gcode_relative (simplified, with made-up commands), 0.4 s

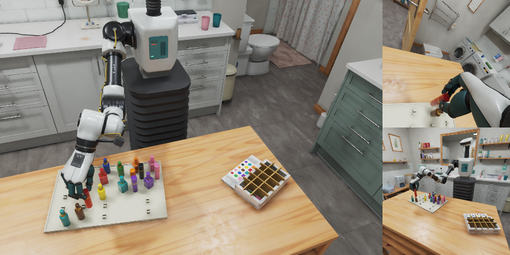R 636 -384 181, 3 -3 -100, 79 -61 4, 16, tips 15 32 125, 22 63 126, 4 63 125, -10 40 66, -22 39 59. Base. Camera 1248 -289 923, -71 29 -64, 33 94 6

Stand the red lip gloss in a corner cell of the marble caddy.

G91 G1 X23.5 Y88.5 Z-0.1 A0.4 B0.3 C6.7 S0.9
